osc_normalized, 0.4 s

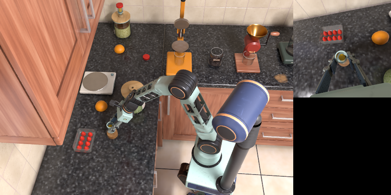R 557 -32 85, 52 21 -83, 37 -93 0, 38. Base. Camera 66 735 1445, 21 -58 -78, -96 -29 -4

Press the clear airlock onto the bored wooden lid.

[-0.003, -0.027, 0.375, 0.001, -0.003, -0.014, 0.58, 0.000, 0.000, 0.000]
